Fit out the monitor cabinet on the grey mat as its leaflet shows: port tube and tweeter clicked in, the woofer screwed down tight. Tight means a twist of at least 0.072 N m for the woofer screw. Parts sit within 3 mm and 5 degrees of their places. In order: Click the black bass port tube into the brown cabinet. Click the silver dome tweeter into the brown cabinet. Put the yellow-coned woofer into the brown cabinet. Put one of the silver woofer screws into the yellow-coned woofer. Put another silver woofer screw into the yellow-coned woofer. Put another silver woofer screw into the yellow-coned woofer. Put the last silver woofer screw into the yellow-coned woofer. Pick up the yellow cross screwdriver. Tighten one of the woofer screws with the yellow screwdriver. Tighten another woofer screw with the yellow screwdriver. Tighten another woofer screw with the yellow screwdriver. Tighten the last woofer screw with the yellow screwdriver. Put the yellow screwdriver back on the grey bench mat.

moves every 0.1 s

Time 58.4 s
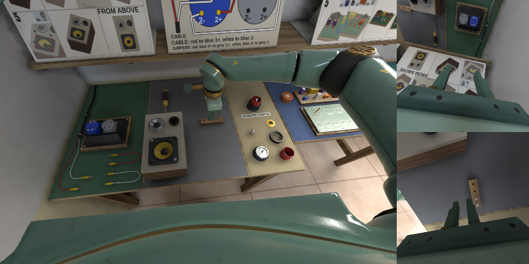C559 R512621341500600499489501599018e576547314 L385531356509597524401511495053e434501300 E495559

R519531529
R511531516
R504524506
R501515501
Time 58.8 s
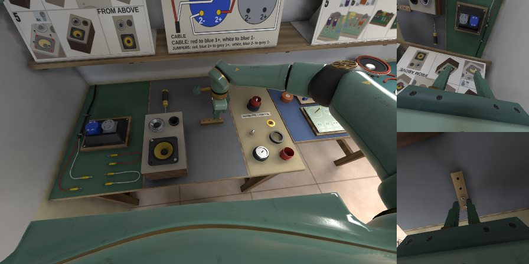C559 R520635352500600499489501599018e574553312 L385531356509597524401511495053e434501300 E495559

R499506499
R499501499501500500500
hold
hold
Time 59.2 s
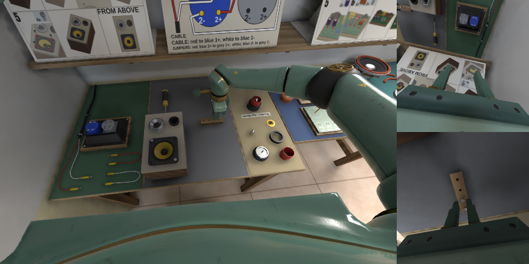C559 R519637352500600500489500599018e574554312 L385531356509597524401511495053e434501300 E495559

hold
R500504499
R500508499
R500509499
R500508500
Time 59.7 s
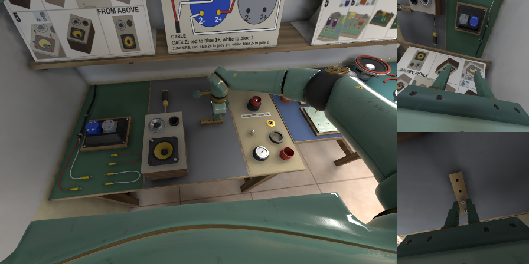C559 R519639352500600500489500599018e573556312 L385531356509597524401511495053e434501300 E495559

R500506500
hold
R500500499
R500500499500500500482
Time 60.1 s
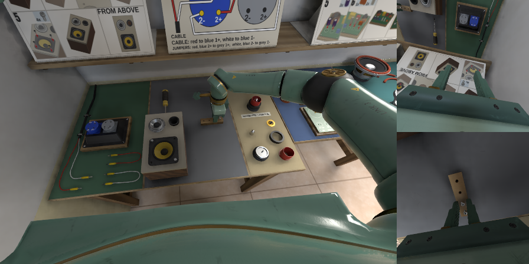C559 R519641352500600500489500599018e572557312 L385531356509597524401511495053e434501300 E495559

hold
hold
hold
hold
hold
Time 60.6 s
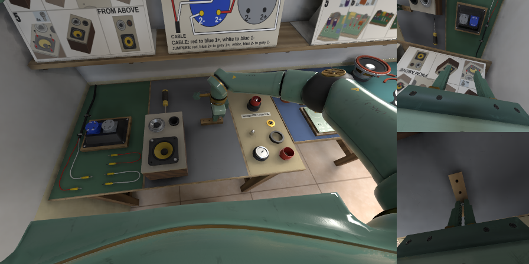C559 R519641352500600500489500599008e572557312 L385531356509597524401511495053e434501300 E495559

R500493500e503500500
R500484499
R498476498
R494469495
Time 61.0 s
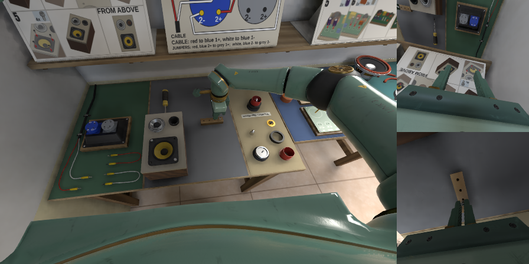C559 R519635352500600500489500599008e574554312 L385531356509597524401511495053e434501300 E495559

R484462485
R473457474
R463462464
R456470458
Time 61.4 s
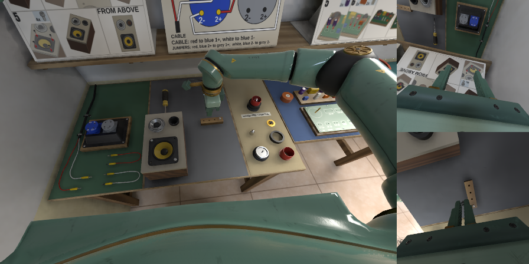C559 R509619342500600501489499599008e573546314 L385531356509597524401511495053e434501300 E495559

R452477454
R451481454
R453485456
R457488459
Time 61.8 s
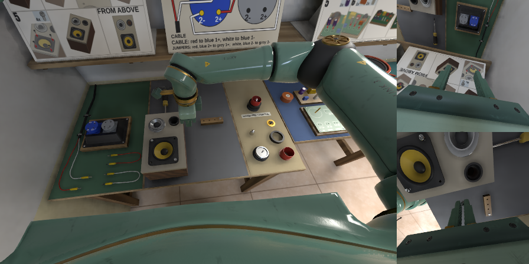C559 R489611324500600500489500599008e560542316 L385531356509597524401511495053e434501300 E495559

R466496468
R477503478e478509496
R489510488
R496512496
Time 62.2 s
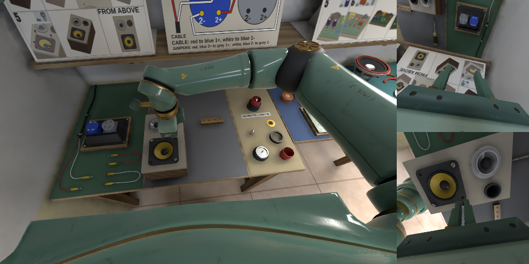C559 R478611314500600500489500599008e550545315 L385532356509597524401511495053e434501300 E495559

R500508500
hold
hold
R500500499
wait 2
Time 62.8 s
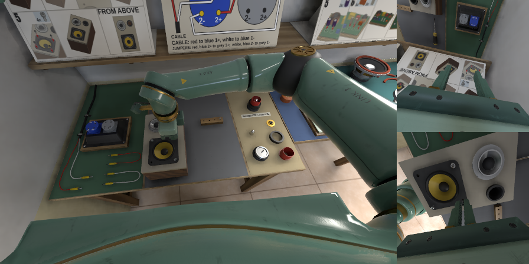C559 R478614314500600500489500599008e550547315 L385532356509597524401511495053e434501300 E495559

hold
R501501499
R501503499
R500505500
R500505500
